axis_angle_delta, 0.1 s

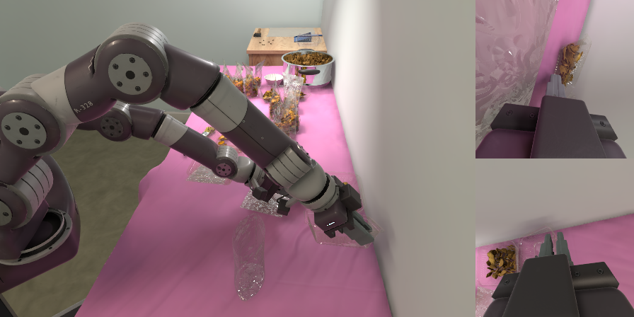R 558 -536 121, 53 -43 -73, -71 -69 -11, 12. L 638 -306 21, 67 -57 -48, 36 -32 88, 0. Camera 116 -756 595, 49 68 -56, 80 -60 -4

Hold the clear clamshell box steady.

right position: 1.1 1.1 2.1; rotation: -0.70 0.72 0.00 9.7; gripper: 1.0
left position: 0.0 0.0 0.0
